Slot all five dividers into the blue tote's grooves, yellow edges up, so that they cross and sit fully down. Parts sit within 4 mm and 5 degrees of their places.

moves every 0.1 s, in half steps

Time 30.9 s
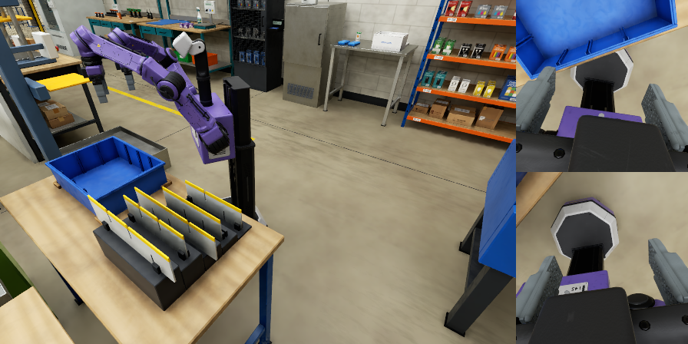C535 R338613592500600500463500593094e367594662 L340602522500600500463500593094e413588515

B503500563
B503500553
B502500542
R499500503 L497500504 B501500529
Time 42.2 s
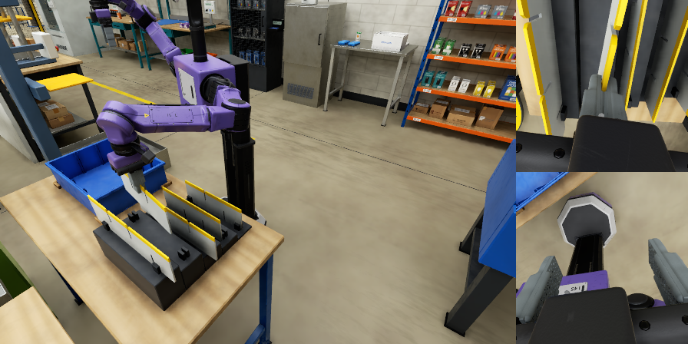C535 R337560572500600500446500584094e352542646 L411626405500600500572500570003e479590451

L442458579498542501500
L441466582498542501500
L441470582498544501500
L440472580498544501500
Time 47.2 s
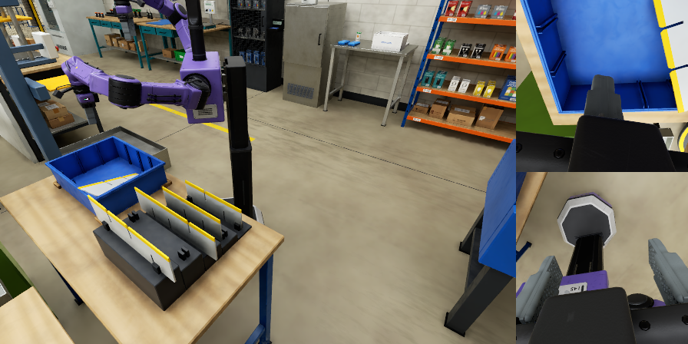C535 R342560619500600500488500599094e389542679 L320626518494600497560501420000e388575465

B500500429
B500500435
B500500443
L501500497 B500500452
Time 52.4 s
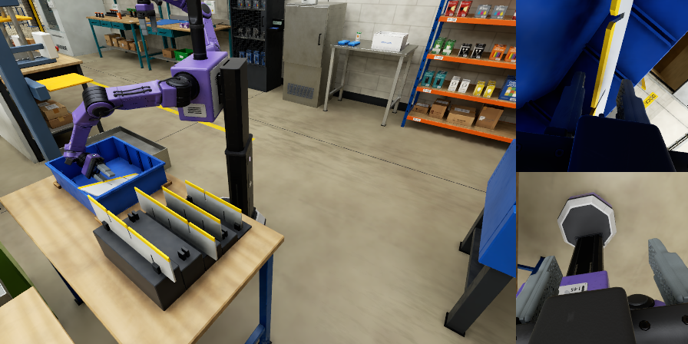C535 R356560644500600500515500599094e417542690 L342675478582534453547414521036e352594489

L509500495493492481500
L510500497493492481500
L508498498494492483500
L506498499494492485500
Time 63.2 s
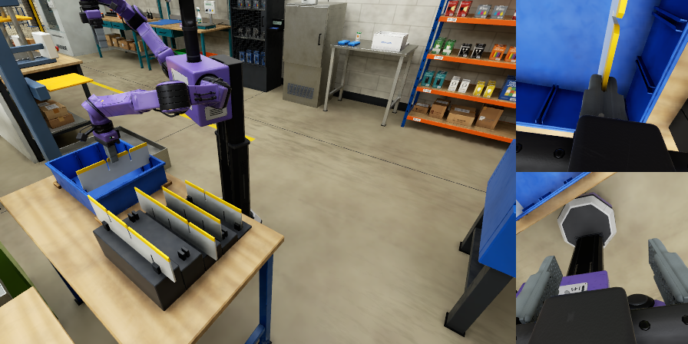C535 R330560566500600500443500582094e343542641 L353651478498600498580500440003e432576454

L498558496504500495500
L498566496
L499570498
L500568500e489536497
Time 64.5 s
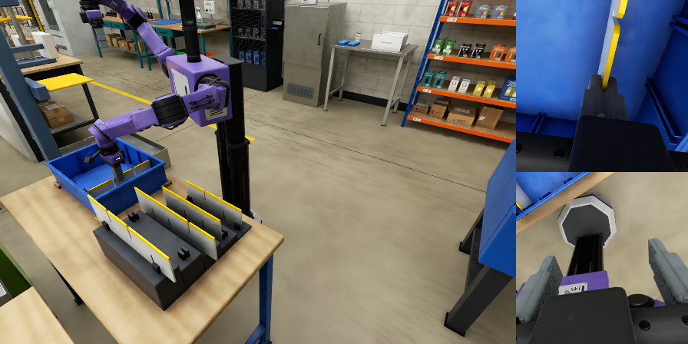C535 R330560566500600500443500582094e343542641 L353672477500600500580500440017e427587454

hold
L500500500
hold
hold
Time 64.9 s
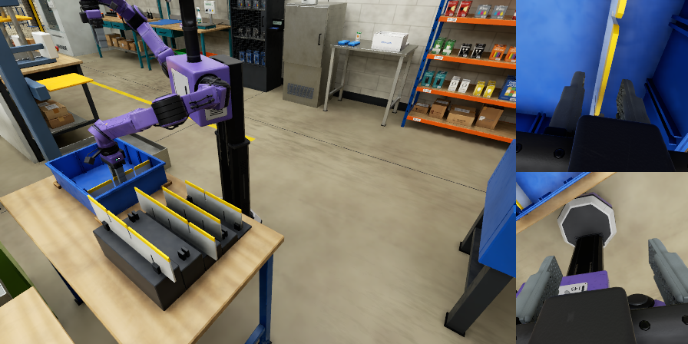C535 R330560566500600500443500582094e343542641 L353673477500600500580500440036e428587454

Le503516496
Le512532492
L500500500e517548489
Le517556489
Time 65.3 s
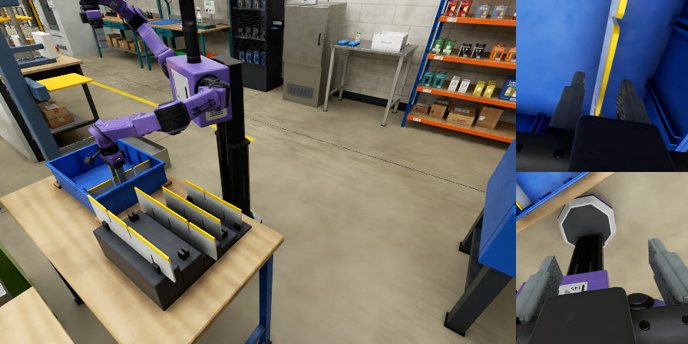C535 R330560566500600500443500582094e343542640 L353673477500600500580500440036e429592453

Re500496500 Le514558493
Le513552495
hold
hold
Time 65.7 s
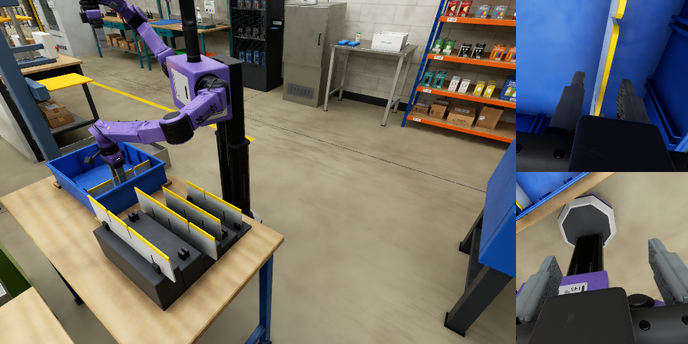C535 R330560566500600500443500582094e343542641 L353672477500600500580500440036e431601452

hold
L500490500
L500474500
L501452497e507482496
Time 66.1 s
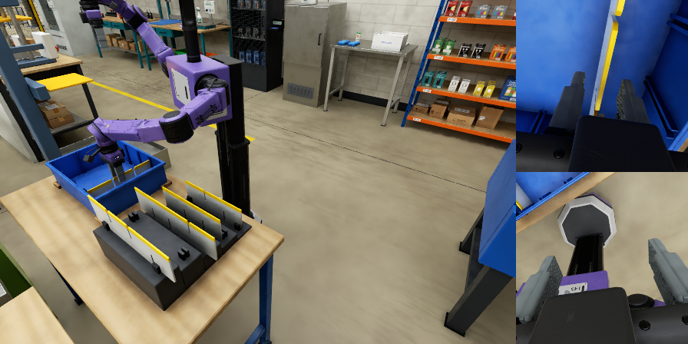C535 R330560566500600500443500582094e343542641 L353670477500600500580500440036e431600451

L504434494500496500500e511476495
L511426481500490500500
L518424464500484500500
L530436444500474500500
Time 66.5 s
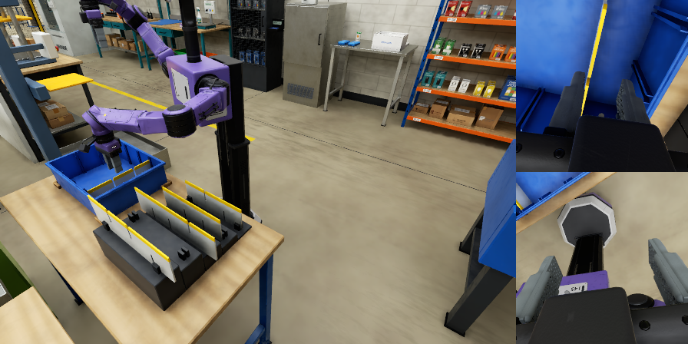C535 R330560566500600500443500582094e343542641 L355656473499600500584500446036e435595450

L538448429500466500500
L545460416502460499500
L547466411502458499500e560492490
L547470408500458500500e559496492
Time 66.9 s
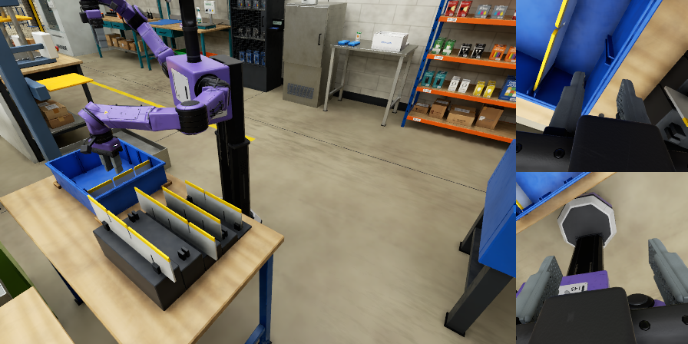C535 R330560566500600500443500582094e343542641 L362649459499600500594501467036e446591448

L547470411499458498500e554496495
L547468411499458498500
L548468410499458498500
L547468408500458500500
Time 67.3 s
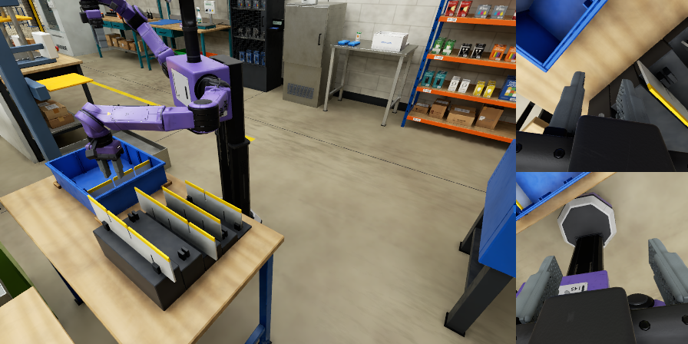C535 R330560566500600500443500582094e343542641 L373642440500600500600500497036e456589448

L547468408500458500500
L547468411500458500500
L547468411499458498500
L547470411499458498500e516500501
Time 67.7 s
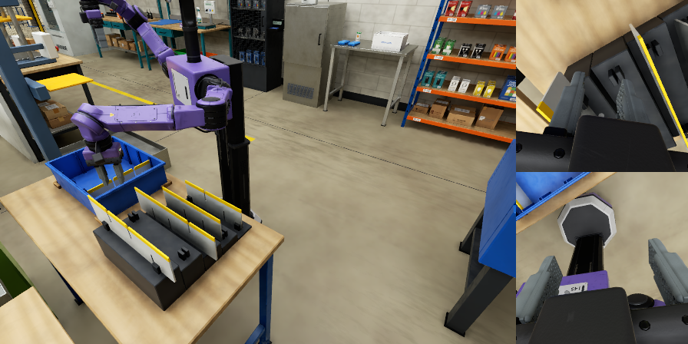C535 R330560566500600500443500582094e343542641 L382636423500600500597500525036e462588448

L548472410499458498500
L548480410500458500500
L547484408498458501500
L547490408498458501500
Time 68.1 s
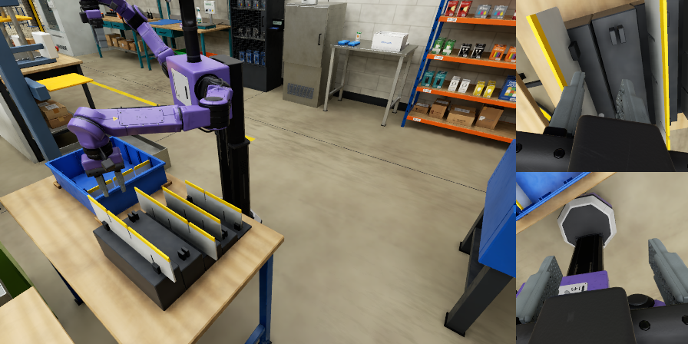C535 R330560566500600500443500582094e343542641 L391632406499600500586500550036e463587448

L547494411499458498500
L547498411499458498500
L544500415499460498500
L538504424497464499500e475506499
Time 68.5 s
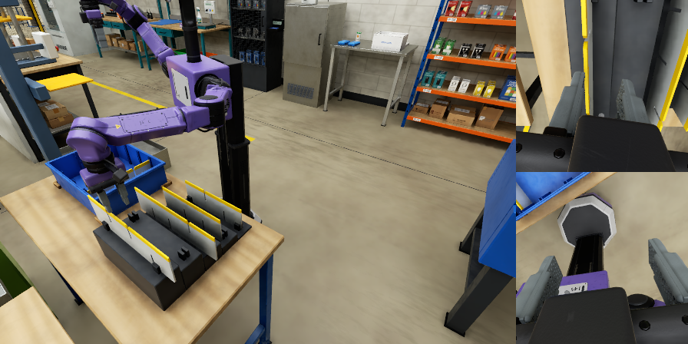C535 R330560566500600500443500582094e343542641 L399632392500600501572500570036e460586448

L532508439497470499500
L521510458498480501500
L511508474500488500500
L505504488
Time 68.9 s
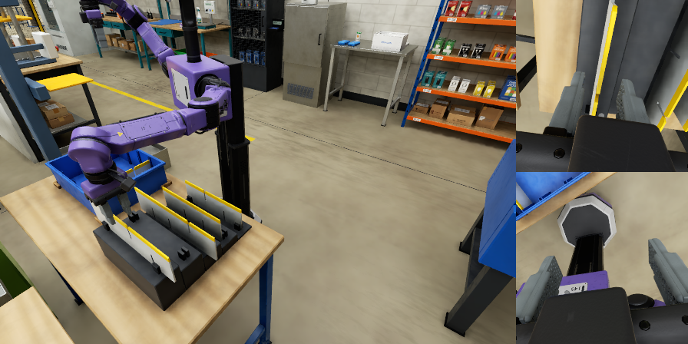C535 R330560566500600500443500582094e343542641 L404634382500600501560500580036e456587448

hold
L500500500
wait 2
L498516501
L498530501498500501500
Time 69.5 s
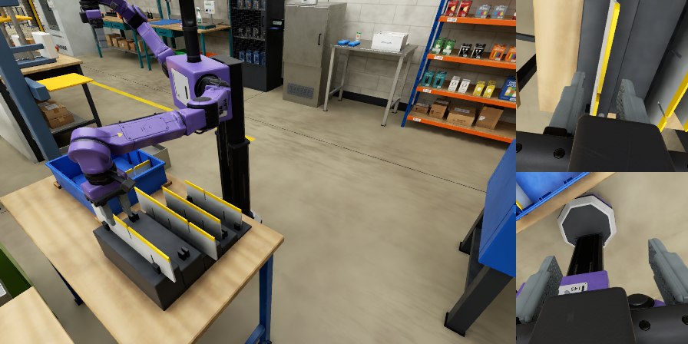C535 R330560566500600500443500582094e343542641 L404634382500600500560500580036e455588448

L498542501
L500542500
L500534500
L500522500
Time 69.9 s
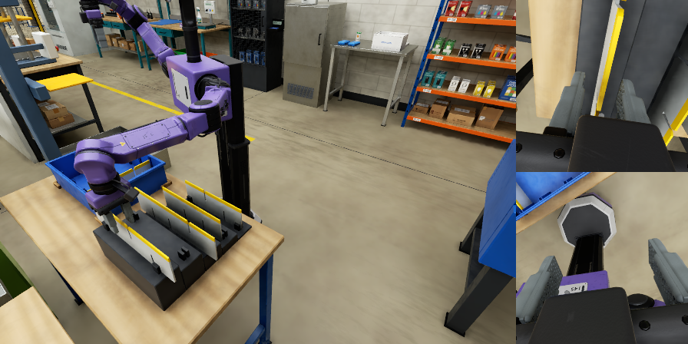C535 R330560566500600500443500582094e343542641 L404642382500600500560500580036e457590448

L500510500
L500504500
hold
hold
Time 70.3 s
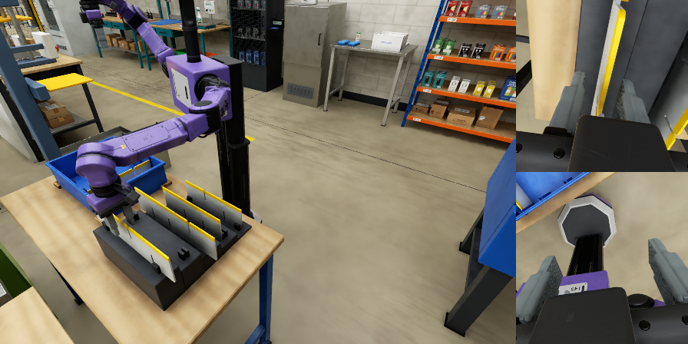C535 R330560566500600500443500582094e343542641 L404644382500600500560501580036e457590447

L500500500500500500464
hold
hold
hold
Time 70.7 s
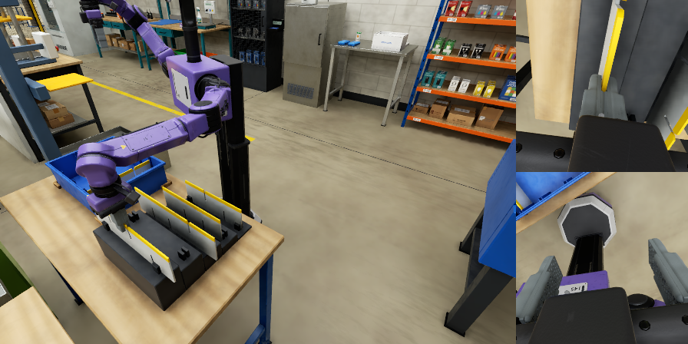C535 R330560566500600500443500582094e343542641 L404644382500600500560500580004e457590447

hold
hold
L500486500
L500472500
L499448503
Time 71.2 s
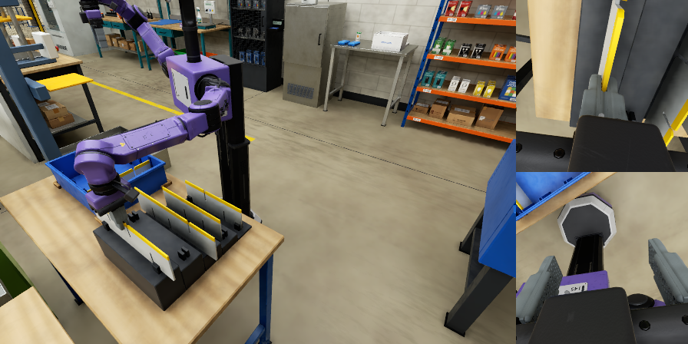C535 R330560566500600500443500582094e343542641 L404641382500600500560500580004e457590448

L496430509
L489420523
L481426541
L467446567e521486502
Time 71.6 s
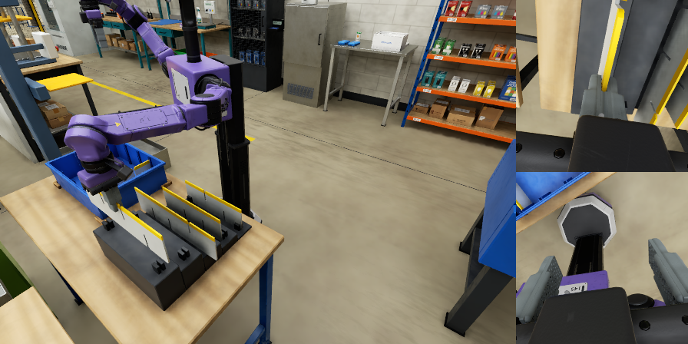C535 R330560566500600500443500582094e343542641 L401627387500600499560501580004e458585448

L455466588e529494503
L447484603e526496502
L447492611501500497500e517494503
L445496616e505492502
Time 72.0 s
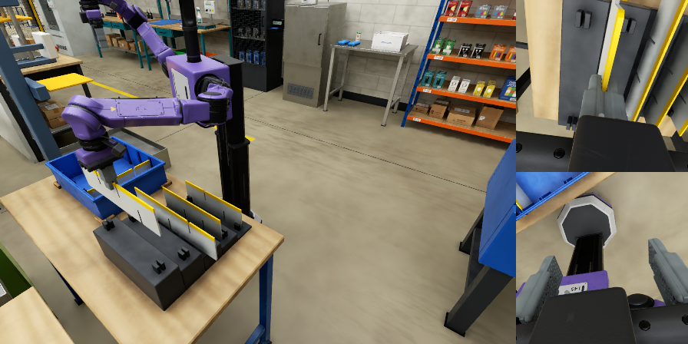C535 R330560566500600500443500582094e343542641 L392624406501600499560501580004e462584449

L443498617e499490503
L443498617e489490501
L443498617500500500500
L443498617
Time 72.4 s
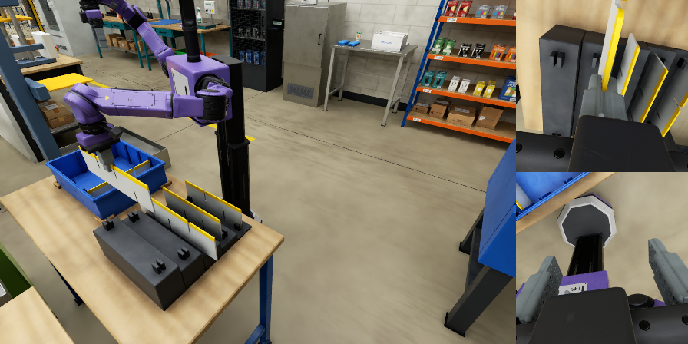C535 R330560566500600500443500582094e343541641 L382623424501600498560501580004e461582449

L443498617501500497500
L442498615
L442498615e450480508
L442500615500500500500e446482509
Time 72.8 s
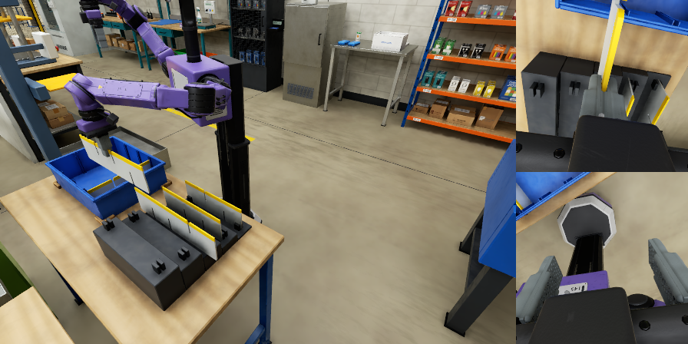C535 R330560566500600500443500582094e343542641 L370623448502600498559500580004e453577450

L445502616e439480513
L444504614e435476518
L444508614500500500500e428478521
L444516614499500498500e423482526
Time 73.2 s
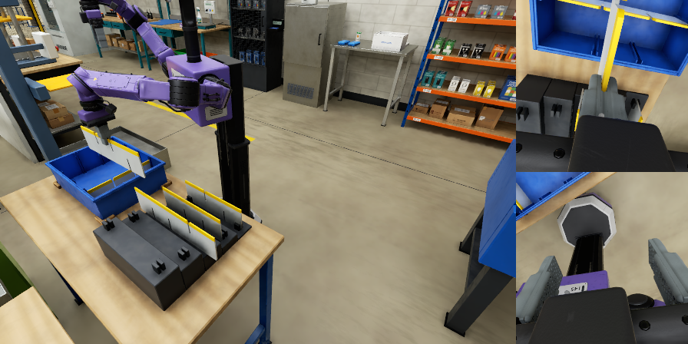C535 R330560566500600500443500582094e343542641 L359624470503600497559500581004e441573453

L445522611e421488529
L447528611e419492535
L446530609e419496539
L446532609500502500500e418496546
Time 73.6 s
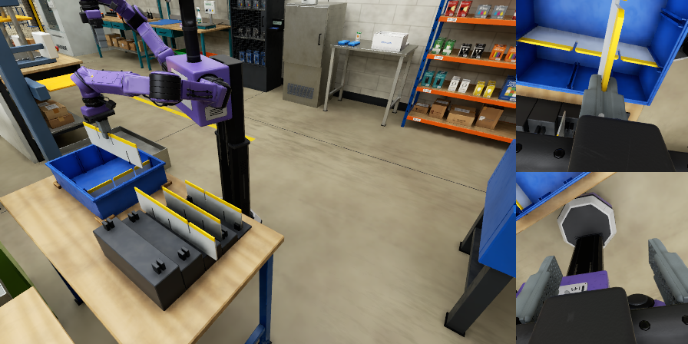C535 R330560566500600500443500582094e343542641 L348630490504600497559500581004e426571459

L448534605e419506548
L455536593500500500500
L463534573
L477530548500500500500
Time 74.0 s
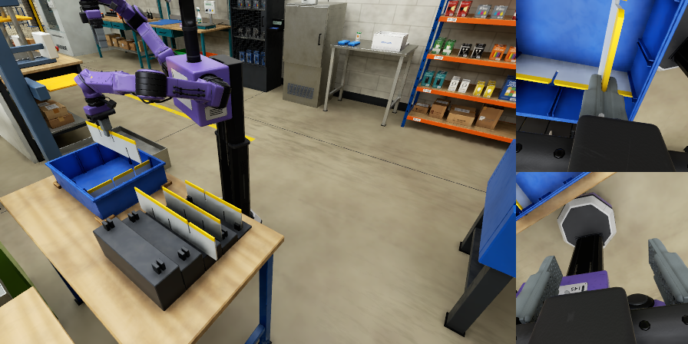C535 R330560566500600500443500582094e343542641 L340636507505600497559500580004e412572468

L486522525
L494512510
hold
hold
hold
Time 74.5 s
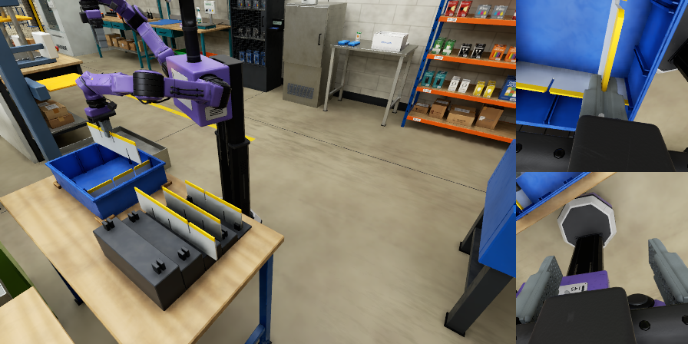C535 R330560566500600500443500582094e343542641 L339639509505600496560500580004e409573470

L502506499
L504512498
L502516499
L502516499
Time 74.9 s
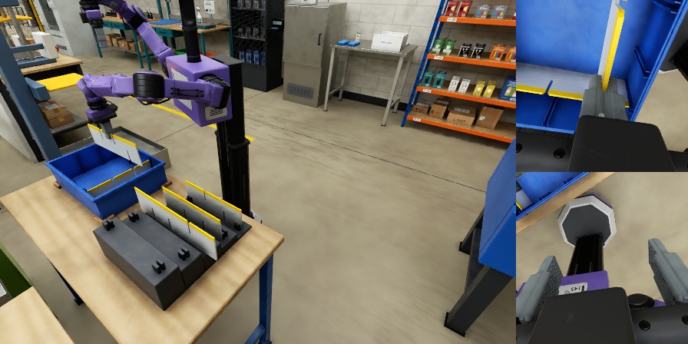C535 R330560566500600500443500582094e343542641 L339641509505600497560500580004e409573470

L500518500
L500520500
L496522502503500501500e495520496
L496522505
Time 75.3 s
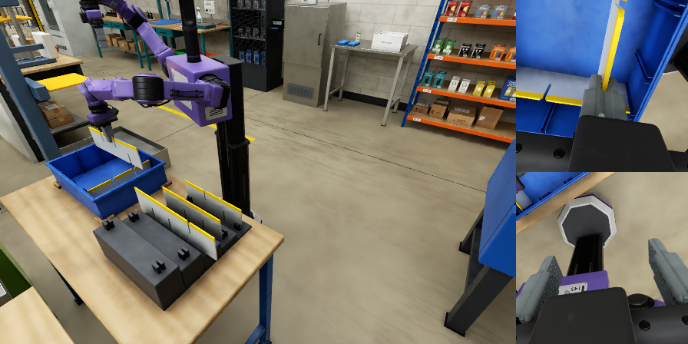C535 R330560566500600500443500582094e343542641 L339645509504600497560499580004e408575469

L497522504502500504500
L500522500502500504500
L502528499503500505500
L504536498505500504500
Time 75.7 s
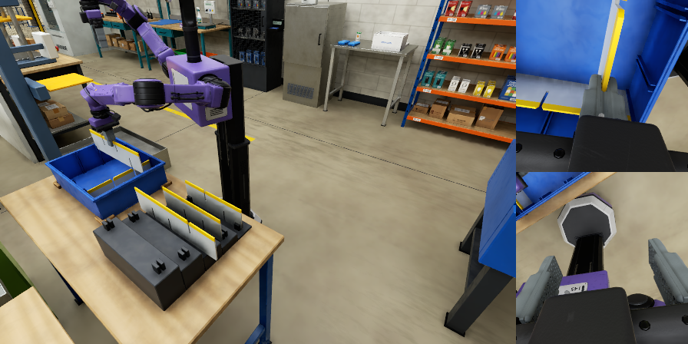C535 R330560566500600500443500582094e343542641 L339650509502600499560500580004e409578468

L504548498e504530487
L504556498504500503500e501536488
L504564498501500502500e496538493
L502568499e495538496
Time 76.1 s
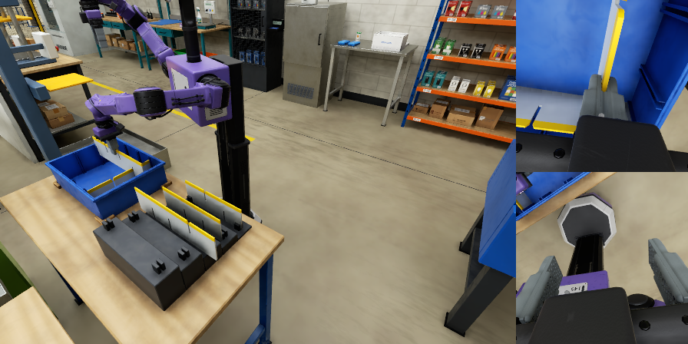C535 R330560566500600500443500582094e343542641 L339659508500600500560499580004e409585466

L503568501
L501560502
L500548500
L500534500
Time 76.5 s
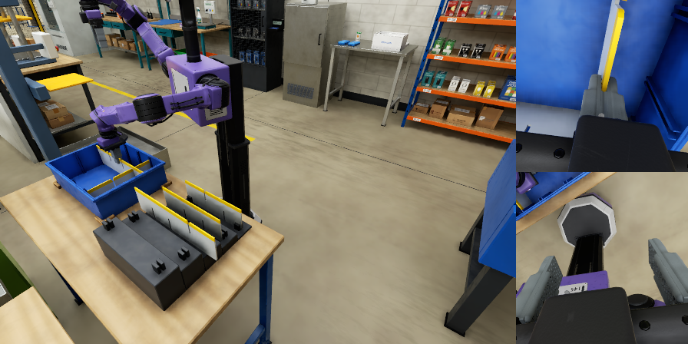C535 R330560566500600500443500582094e343541641 L339672508500600500560500580004e407591466

L502518499
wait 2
L500502500
hold
L500500500
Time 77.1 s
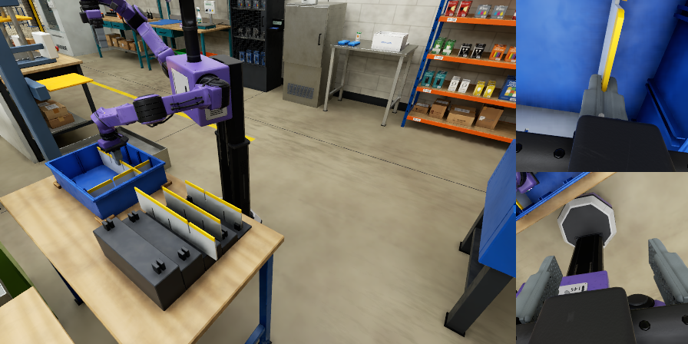C535 R330560566500600500443500582094e343541641 L339673508500600500560500580004e407591466

hold
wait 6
L500500500500500500532
hold
hold
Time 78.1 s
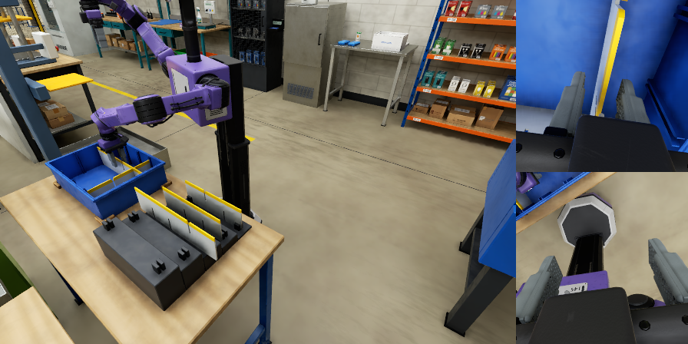C535 R330560566500600500443500582094e343541641 L339673508500600500560500580036e407591466

hold
hold
hold
L500488500
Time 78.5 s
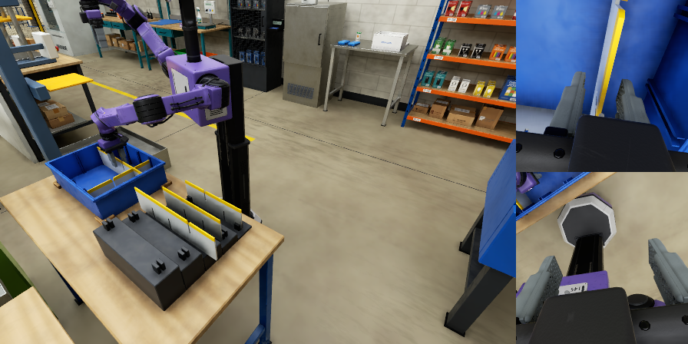C535 R330560566500600500443500582094e343541641 L339673508500600500560500580036e407591466

L502474499
L502450499
L506432495e514464493
L515422481e529460483
